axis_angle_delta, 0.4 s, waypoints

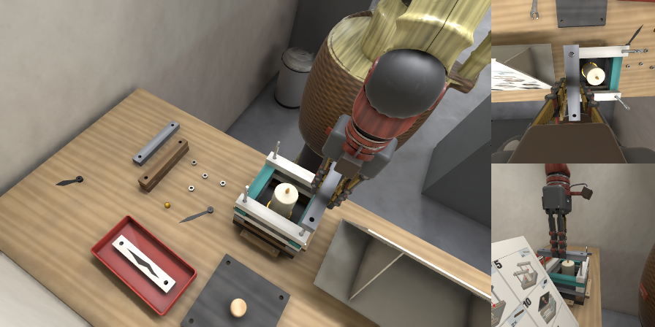R 478 68 204, 0 -1 -100, 10 -99 1, 27. Base. Camera 813 66 695, -48 -27 -83, -60 80 8

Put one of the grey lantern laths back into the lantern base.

position: 0.0 0.1 -3.0; gripper: 0.0
base: 0.0 0.0 0.0
